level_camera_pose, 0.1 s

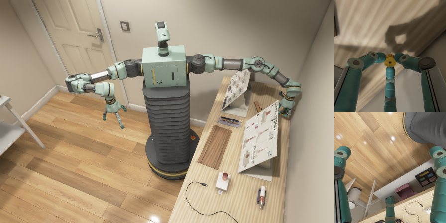R -388 1034 932, 0 100 0, 100 0 -1, 142, tips 0 -82 147, 71 41 147, -71 41 147. L 728 1256 1098, 1 100 -1, 73 0 68, 20, tips 0 17 146, 15 -9 146, -17 -9 146. Base. Camera 2101, -6 73 68, 100 8 0
R403759483500600500600500499142t500500500i500500500m500500500 L682814524501600499573500568020t500500500i500500500m500500500 B500500500

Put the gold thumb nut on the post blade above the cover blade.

L680811525501600500574499568005t500494498i493504497m507504497
